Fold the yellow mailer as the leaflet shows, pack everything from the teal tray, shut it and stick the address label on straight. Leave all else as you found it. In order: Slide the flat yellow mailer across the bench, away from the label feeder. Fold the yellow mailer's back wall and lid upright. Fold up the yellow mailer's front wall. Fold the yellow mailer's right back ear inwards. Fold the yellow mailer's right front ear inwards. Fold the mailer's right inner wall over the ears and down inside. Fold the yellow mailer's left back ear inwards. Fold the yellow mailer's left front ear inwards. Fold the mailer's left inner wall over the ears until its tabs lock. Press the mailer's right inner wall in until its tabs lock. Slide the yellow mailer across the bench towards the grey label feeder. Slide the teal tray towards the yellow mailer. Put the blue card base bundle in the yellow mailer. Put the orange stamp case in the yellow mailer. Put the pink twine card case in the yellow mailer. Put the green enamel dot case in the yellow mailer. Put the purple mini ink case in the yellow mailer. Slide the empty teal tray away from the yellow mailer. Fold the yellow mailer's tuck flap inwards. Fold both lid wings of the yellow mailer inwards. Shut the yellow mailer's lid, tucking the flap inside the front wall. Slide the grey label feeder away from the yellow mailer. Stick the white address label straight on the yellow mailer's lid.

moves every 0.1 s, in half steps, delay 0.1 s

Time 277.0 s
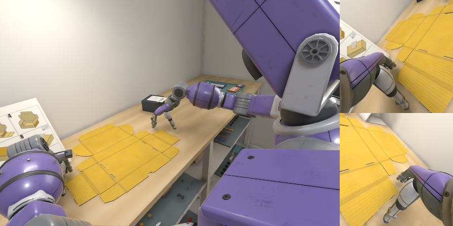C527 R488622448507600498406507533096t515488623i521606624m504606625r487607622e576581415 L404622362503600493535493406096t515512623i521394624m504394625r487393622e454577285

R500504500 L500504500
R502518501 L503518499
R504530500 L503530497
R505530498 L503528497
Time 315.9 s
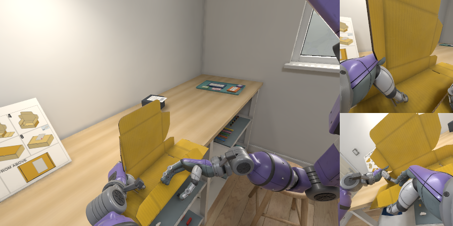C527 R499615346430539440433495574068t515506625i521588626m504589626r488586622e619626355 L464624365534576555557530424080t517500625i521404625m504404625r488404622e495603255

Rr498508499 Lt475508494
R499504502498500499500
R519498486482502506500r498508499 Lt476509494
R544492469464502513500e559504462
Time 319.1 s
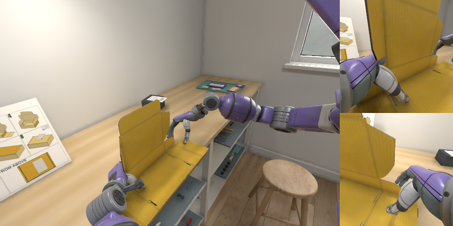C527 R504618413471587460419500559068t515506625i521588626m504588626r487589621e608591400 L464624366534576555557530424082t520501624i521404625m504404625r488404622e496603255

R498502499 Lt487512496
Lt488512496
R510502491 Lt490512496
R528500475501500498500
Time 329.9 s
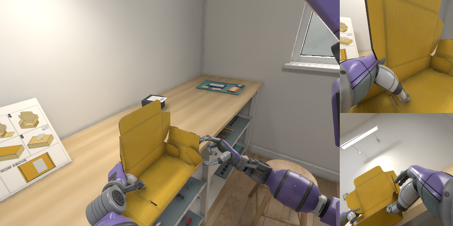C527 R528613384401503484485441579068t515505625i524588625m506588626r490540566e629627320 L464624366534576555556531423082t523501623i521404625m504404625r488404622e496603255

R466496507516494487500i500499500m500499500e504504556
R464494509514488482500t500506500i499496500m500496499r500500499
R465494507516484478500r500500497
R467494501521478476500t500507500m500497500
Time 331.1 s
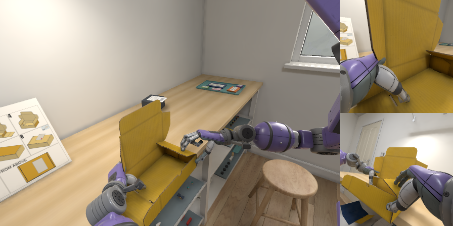C527 R516614383432569474427434517058t517510625i524583625m506583625r490541560e640605384 L464624366534576555556531423082t522501623i521404625m504404625r488404622e496603255

R500502504542478461500t498501499i499500500m500499500
R499500508539470464500i500499500r500500502
R495500511533460468500t499497500i500504500m501502500
R495500513530454471500t500495500i500505500m501502500r500499504
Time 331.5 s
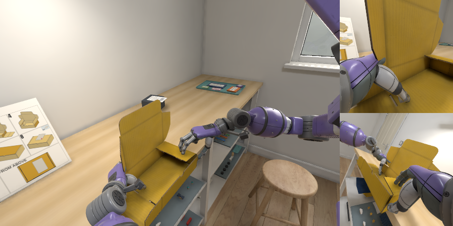C527 R517614384456589487412455486060t515510624i524584625m506586625r490541563e633597393 L464624366534576555556531423082t523501623i521404625m504404625r488404622e495603255

R493500512527452472500i500505500m501502500
R492500508520462478500i500502500m501501500
R494502504510480487500
hold
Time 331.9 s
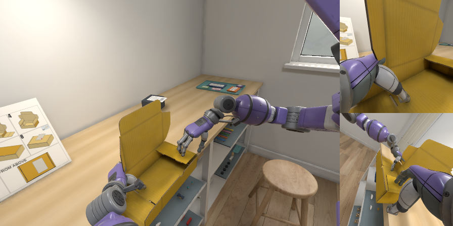C527 R517614387475597493415475453068t515506624i524589625m506589625r490540566e619591400 L464624366534576555556531423082t523501623i521404625m504404625r488404622e495603255

hold
R493502501503486497500t500504500i500497500m500497501
R487502501507472494500t500510500i500491500m500491500
R482500501507464494500t500513500i500488500m500488500
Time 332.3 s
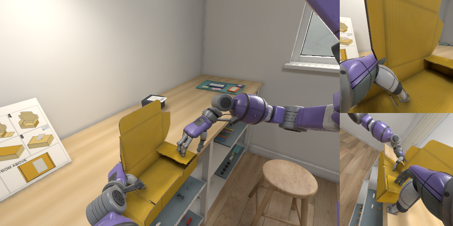C527 R516614387478597493420478444062t515509624i524585625m506586625r490540566e615590401 L464624366534576555556531423082t523501623i521404625m504404625r488404622e495603255

R484502502507464494500t500512500i500488500m500488500
R484502502508468492500t500509500i500489500m500489500
R484504502508472491500t500509499i500495499m500496499r500500499
R483510504507480490500t502524494i499487498m500488497r500500497
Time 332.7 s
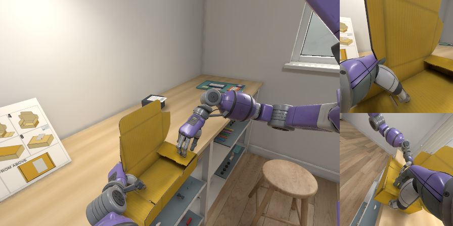C527 R513613387484599493435485426037t515522624i524575625m506574625r490540566e604588401 L464624366534576555556531423082t523501623i521404625m504404625r488404622e496603255

R485516505505488487500t504538485i498479494m499481493
R489522506504492484500t504536483i497477494m499480493r500500497
R490522504504492484500t502526489i498485496m499487496r500500497
R491518501503494488500t500515495i500495499m500494499r500500497
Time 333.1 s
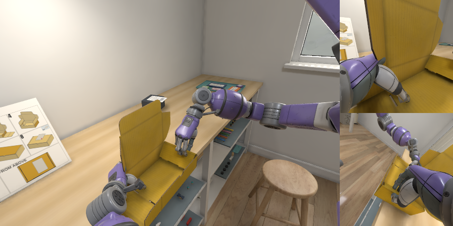C527 R512616388493600495439492421010t518538620i522562623m506563621r490540563e598586401 L464624366534576555556531423082t522501623i521404625m504404625r488404622e496603255

Rt499506499i500499500m500499501r500500497
Rt498498502i501503501m500503502r500500497
Rt498492503i501506502m500506503
Rt498493502i501506502m500506502r500501498
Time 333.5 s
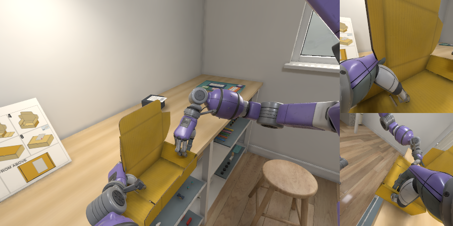C527 R512616388497600496441495419014t517535622i523564624m506564623r490540559e595585401 L464624366534576555556531423082t522501623i521404625m504404625r488404622e496603255

R496508500500502500500t499494501
Rr500502501
Rt499497500i500501500m500501500r500501503
Rt499494501i500503500m501502501r500499508
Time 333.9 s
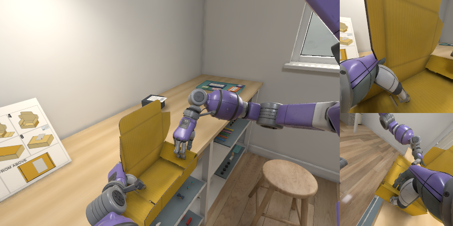C527 R511617388497600496441495420026t516528623i524568625m506569624r490541558e594586400 L464624366534576555556531423082t523501623i521404625m504404625r488404622e495603255

R499508502507502509500t499489501i500510500m501508501
R501514503518502519500t500488501i500513500m501512501
R503516503522500525500i500512500m500511500
R502516505522500525500t500496500i500507500m500507500
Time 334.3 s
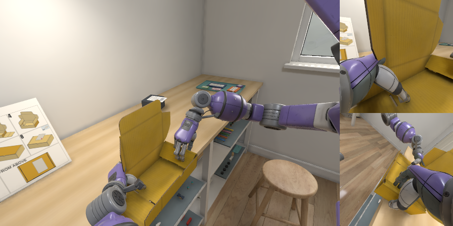C527 R511619389486599506441497420050t515516624i524581625m507581626r490540566e600588401 L464624366534576555556531423082t523501623i521404625m504404625r488404622e495603255

R500516504522502525500i500503500m500502500
R501518503524502525500m500498500
R501518503524500525500i500498500m500496500
R500516504522500525500i500496500
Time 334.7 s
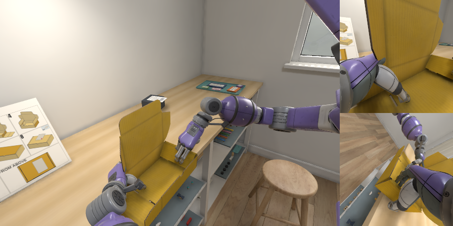C527 R511622390469592522440499420054t515515624i524585625m507582625r490540566e609591400 L464624366534576555556531423082t523501623i521404625m504404625r488404622e496603255

R500512504513500516500i500495501m499497500
Ri500494501
Ri500494500m499498500
Ri499494500m500499500
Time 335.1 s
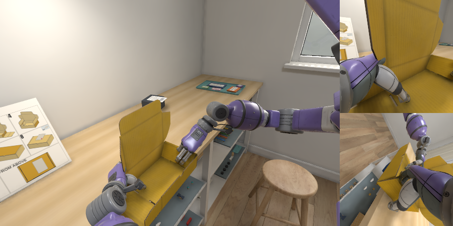C527 R511623390462588527440499420051t515515624i524582626m506579625r490540566e613592400 L464624366534576555556531423082t523501623i521404625m504404625r488404622e496603255

Ri499494500
hold
Ri499494499
Rt500505500i500499500m500495500
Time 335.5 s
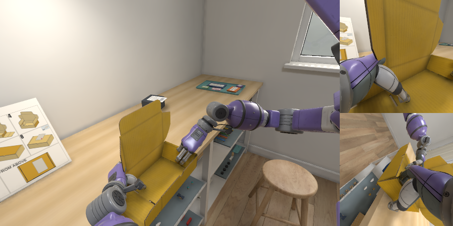C527 R511623390462588527441499420050t515515624i524580626m506579625r490540566e613592399 L464624366534576555556531423082t523501623i521404625m504404625r488404622e496603255

Ri500501500
Ri500501500m500495500
Rt500504500m500500499
Rt500504500
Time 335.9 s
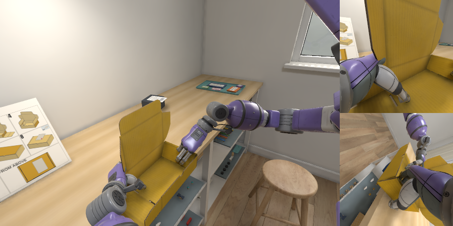C527 R511623390462588527440499420045t515520624i524582626m506577626r490540566e613592399 L464624366534576555556531423082t523501623i521404625m504404625r488404622e496603255

hold
Rt500504500m501500500
Ri500500499m501500500
Rt500503500i500500499m500500501
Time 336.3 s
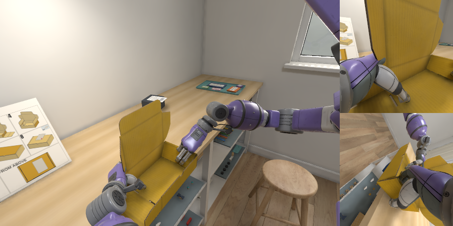C527 R511623390462588527440499420041t515524624i524583625m507578625r490540566e613592400 L464624366534576555556531423082t523501623i521404625m504404625r488404622e496603255

Rt500503500i500499500m499500500
Rt500503500i500499501
Rt500503500m500499500
Rt500503500
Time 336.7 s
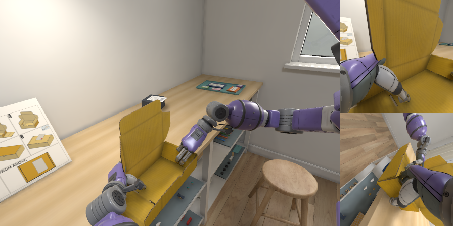C527 R511623390462588527440499420039t515527624i524583626m506579625r490540566e613592400 L464624366534576555556531423082t523501623i521404625m504404625r488404622e496603255

Rt500503500i500500499
Rt500503500i500500499
Rt500503500
hold
Rt499502500i500500501
Rt499502500
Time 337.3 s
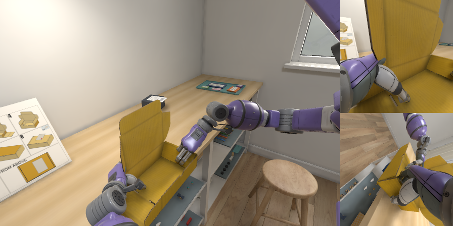C527 R511623390462588527440499420034t515532624i524584625m506579626r490540566e613592400 L464624366534576555556531423082t523501623i521404625m504404625r488404622e496603255

Rt500503500
hold
Rt500503500i500501500
hold
Rt500502500
Rt500503500
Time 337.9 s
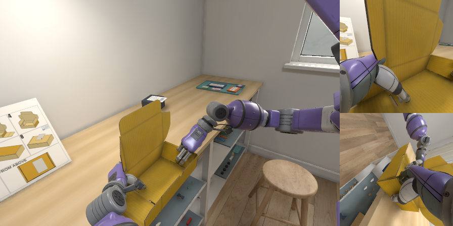C527 R511623390462588527440499420031t515536624i524585626m506579626r490540566e613592399 L464624366534576555556531423082t523501623i521404625m504404625r488404622e496603255

hold
Rt500505498i500497500m500496499
Rt502521490i499488499m500487496r500500498
R497502501t505535480i498479497m499479493r500500497
Rt506538476i498479496m499478492
Rt506537478i499484497m499480494r500500497
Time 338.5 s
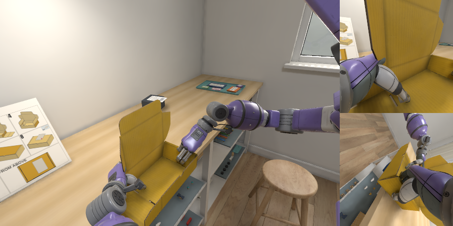C527 R511623391463588528440500420018t515542622i523576625m506573624r490540564e613592400 L464624366534576555556531423082t523502623i521404625m504404625r488404622e495603255

Rr500500497
Ri499487497m500482494
Rt505535477m500485494r500500497
Ri499494498m500487495r500501497
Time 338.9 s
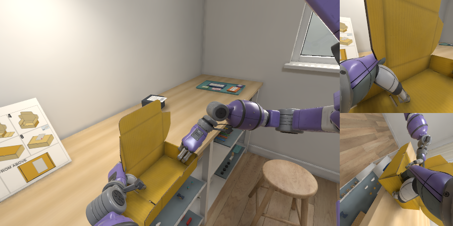C527 R512623391463588528440500420008t516545622i523569624m506567623r490540561e613592400 L464624366534576555556531423082t522502623i521404625m504404625r488404622e495603255

Ri500495499m499488495
R492498492499500502500r500501497
R492498492t504533478
Rt504532479r500501498
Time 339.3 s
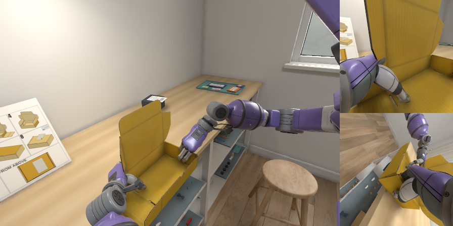C527 R512623391463588529440501420006t516546621i523568624m506567623r490542558e613592400 L464624366534576555556531423082t522502623i521404625m504404625r488404622e495603255

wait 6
Rt503532479
hold
hold
R492500492491500492500t502525485i500499500m500492497
R492504494483500480500t501521489i500502500m500495498
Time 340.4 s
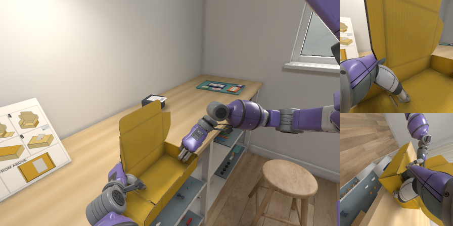C527 R512623391463589528440501420005t516546621i523567624m506566623r490543557e612592400 L464624366534576555556531423082t522502623i521404625m504404625r488404622e495603255

R493508495479500474500t500518491i500504501m500496499
R495512496477500473500t500516492i500502500m500499499
R494518498476500470500t501515493i500502500m500501500
R496524500478502469500t503517492i500501500
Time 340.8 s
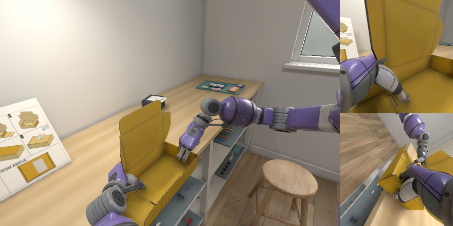C527 R512623390477596517441500420009t513544623i523570624m506565623r490544555e606590400 L464624366534576555556531423082t522501623i521404625m504404625r488404622e496603255

R497528503477502468500t505517492m500499500
R498534506477502468500t506517493i500502501m500499500
R496504505500500500500t506517493 L497504503500500500500
Ri500501500m500501500
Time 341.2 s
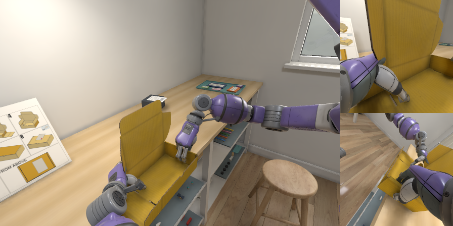C527 R512622389493600504441499419013t511540623i523572625m506565623r490543554e599588400 L464624365534576555556531423081t522500623i521404625m504404625r488404622e495603256

Rt505521492i500496499m500497500
hold
hold
R499520497488502486500t503519492m500496499 L504524502
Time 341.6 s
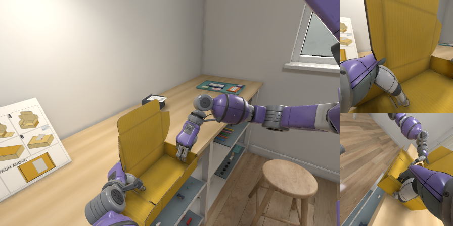C527 R512622390488599509441500419008t514544623i523569624m506565623r490544556e600589400 L464624366534576555556530423088t518508622i521404625m504404625r488404622e495603255

R502534496482502475500 L506538501498498504500
R501536498483502478500m500497499 L508540501
Rt505520492 L507540503
hold
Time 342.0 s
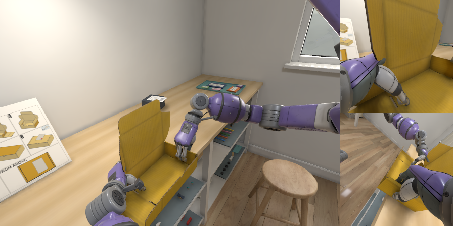C527 R512622389496600502441499419009t512541624i523568624m506563623r490543554e596588400 L464624365534576555556531423087t519506622i521404625m504404625r488404622e495603256

hold
R502542501
R504544502
hold
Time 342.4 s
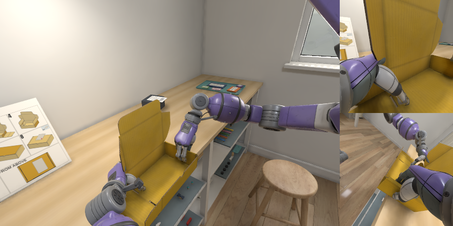C527 R512622389495600502441499419010t512541624i523568624m506563623r490543554e596588400 L464624365534577554556530423086t519506622i521404625m504404625r488404622e495602256

R504544502494502489500
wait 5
R504546502t506529486i499496499m500495498
Rt507531485i499495499
Rm500495498
hold
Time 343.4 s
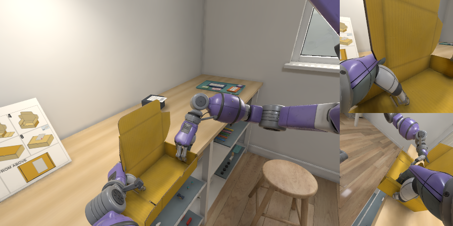C527 R512622389495600503441499419007t512541624i522565623m506562623r490543554e596588400 L464624365534577554556530423086t519505622i521404625m504404625r488404622e495602256

hold
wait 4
R502524501496502494500t503516494m500497499r500500501
R501506498498500499500t500499500m500499500
R499502497i500501500m500501500
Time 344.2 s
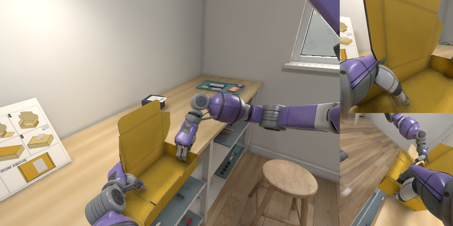C527 R512622390494600504441500419007t512541624i522564623m506563623r490544555e597588400 L464624365534577554556529423087t520507622i521404625m504404625r488404622e495602256

Rt500498500i500502500m500501500
Rt500498500i500503500m500502500
Rt501498500i500503501m500503500r500500499
Rt502487499i500511501m500510501r500498503
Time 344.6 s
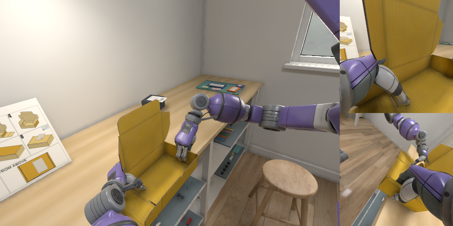C527 R512622389495600503441499419012t511538624i522566623m506564623r490543555e597588400 L464624366534577554556529423088t520507622i521404625m504404625r488404622e495602256

R497502501500500500500t503478500i501517502m500516502r500498507
Rt502481500r500498507
Rm500506501r500499511
R499500502t501497500i501501500r499499509
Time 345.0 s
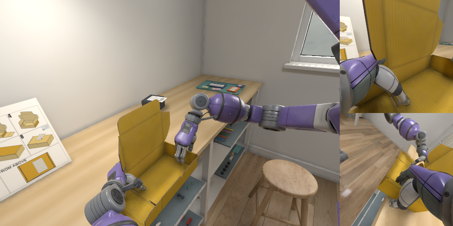C527 R512622389495600503441499419049t514518624i523583625m506580625r490541562e597588400 L464624366534577554556529423087t520507622i521404625m504404625r488404622e495602256

R500492500497500497500i501498500m500497500r499499508
R499482497496502494500i501496500r499500506
R498472495497502492500i500496500r500500502
R500472496497500492500i500496500r501501497
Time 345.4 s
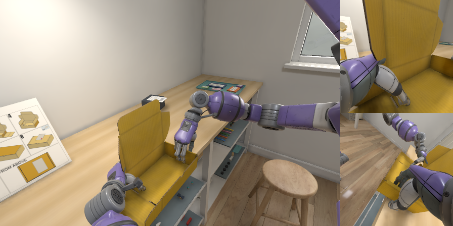C527 R512619388497600501440499420047t515517624i524580625m506577625r489540570e596587400 L464624366534577554556529423088t520507622i521404625m504404625r488404622e495602256

R501484498i500497500
hold
Rr500500499
Ri500499500
Rr500496501
Rr499501506
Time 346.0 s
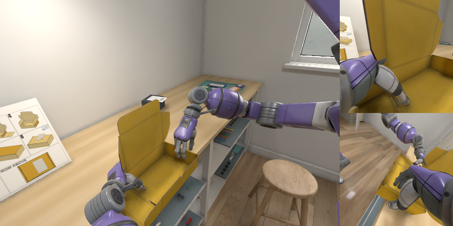C527 R513615388500600500441500419045t515517624i524577625m506577625r490540567e594585400 L464624366534577554556529423087t520507622i521404625m504404625r488404622e495602256

Rr499501507
Rr498502507
Rr499502507
Rr499503507
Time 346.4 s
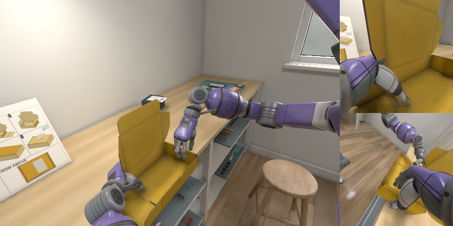C527 R513615388500600500441500419044t515517624i524576625m506577625r488541576e594585400 L464624366534577554556529423087t520507622i521404625m504404625r488404622e495602256

Rr500503507
Rr500504507
Rr500504507
Rr500505507
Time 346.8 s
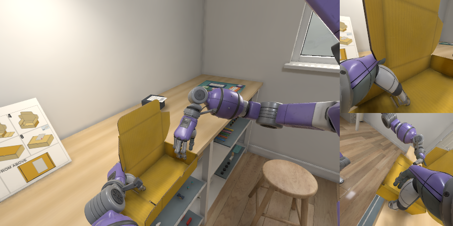C527 R513615388500600500441500419044t515517624i524576625m506577625r488545584e594585400 L464624366534577554556529423087t520507622i521404625m504404625r488404622e495602256

Rr500505507
Rr500506507
Rr500506506
Rr501494501
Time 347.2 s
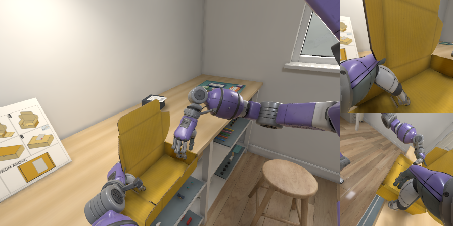C527 R513615388500600500441500419044t515517624i524576625m506577625r488552594e594585400 L464624366534577554556529423087t520507622i521404625m504404625r488404622e495602256

Rr500497502
Rr500507506
Rr500507506
Rr500508506
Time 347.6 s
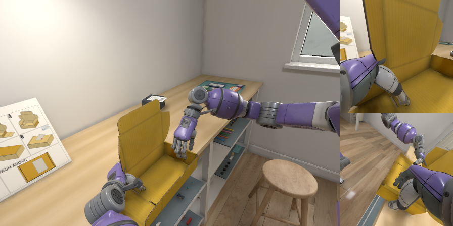C527 R513615388500600500441500419044t515517624i524576625m506577625r488553598e594585400 L464624366534577554556529423087t520507622i521404625m504404625r488404622e495602256

Rr500508505
Rr500509505
Rr500509505
Rr500507504
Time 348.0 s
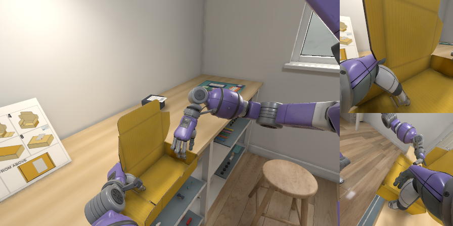C527 R513615388500600500441500419044t515517625i524576625m506577625r488563605e594585400 L464624366534577554556529423087t520507622i521404625m504404625r488404622e495602256

Rr500505504
Rr500504503
Rr500503503
Rr500503503
Rt500504500i500498500m500498500r500483490
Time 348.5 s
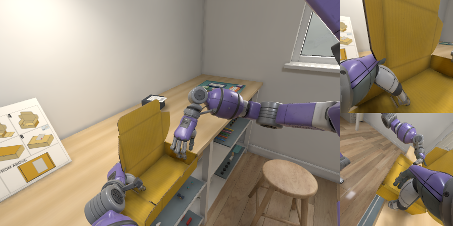C527 R513615388500600500441500419044t515517624i524576625m506577625r488570610e594585400 L464624366534577554556529423087t520507622i521404625m504404625r488404622e495602256

R496498505t500510500i500492500m500492500r502469455
R495494507t500513500i500488500m500489500
Rt500511500i500488500m500488500
R498498504t500504500i500495500m500495500
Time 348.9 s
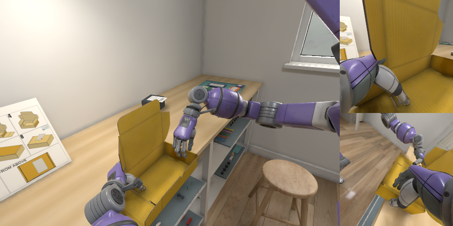C527 R512615388500600500441500419029t515525625i524569625m506570625r490541574e593585400 L464624366534577554556529423088t520507622i521404625m504404625r488404622e495602256

Rt500503500i500496500m500495500
Rt500504499m500498500r500500499
Rt500502500
Rt500505498i499497499m500498499
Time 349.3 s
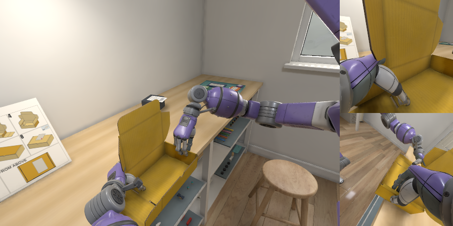C527 R512614388500600500441500419016t515532624i524562625m506563625r490540566e593585401 L464624366534577554556529423087t520507622i521404625m504404625r488404622e495602256

Rt500499500i499500500m500499500
hold
Ri500501501
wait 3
R499510502
